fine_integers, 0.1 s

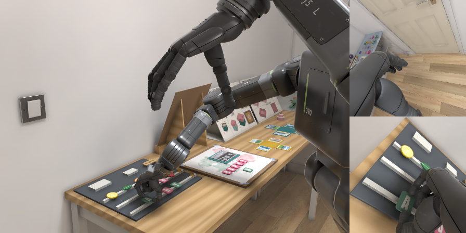R 515 -222 26, 0 0 -100, 77 -64 0, 20, tips 17 22 107, 17 70 108, 6 43 64, -10 41 58, -21 40 52. L 420 286 494, 0 0 -100, -100 0 0, 96, tips 15 12 123, 21 -106 124, 4 -106 125, -13 -107 122, -28 -104 102. Base. Camera 473 798 609, -4 -96 -27, -100 5 0
51536,-22161,2589,-28381,-13389,-2,1987,1665,2179,10703,1686,6997,10775,625,4336,6443,-962,4075,5765,-2146,4004,5244,41962,28561,49376,22205,-22199,8,9600,1505,1202,12308,2109,-10566,12423,398,-10620,12530,-1253,-10690,12154,-2813,-10438,10221,0,0,0

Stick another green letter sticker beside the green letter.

48515,-24213,4195,-28389,-13383,0,504,1663,2680,10501,1786,6332,10547,624,4439,6276,-964,4173,5681,-2112,4009,5227,41906,28543,49402,22208,-22205,5,9600,1505,1202,12308,2109,-10566,12423,398,-10620,12530,-1253,-10691,12154,-2813,-10438,10221,8,-5,0
